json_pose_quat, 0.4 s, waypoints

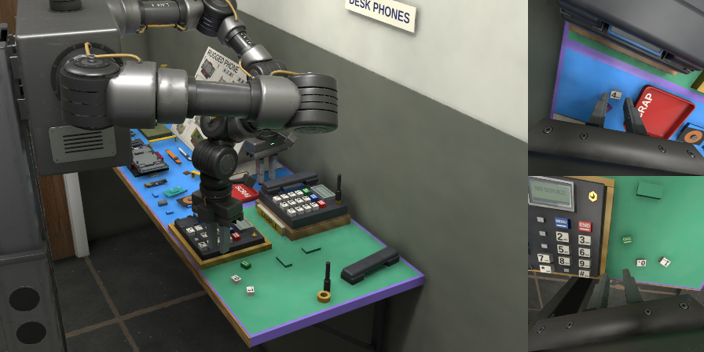R 302 -133 71, 0 0 -100, 53 -85 0, 24. L 519 205 41, 0 0 -100, -94 -34 0, 28. Base. Camera 27 -1367 881, 26 85 -45, 96 -30 0
{"right": {"position": [0.302, -0.133, 0.071], "rotation": [0.001, 0.961, 0.278, 0.001], "gripper": 0.024}, "left": {"position": [0.519, 0.205, 0.041], "rotation": [0.002, -0.818, 0.575, -0.001], "gripper": 0.028}, "base": [0.000, 0.000, 0.000]}

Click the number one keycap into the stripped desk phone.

{"right": {"position": [0.338, -0.219, 0.062], "rotation": [0.001, 0.841, 0.541, 0.001]}, "left": {"position": [0.519, 0.204, 0.041]}}
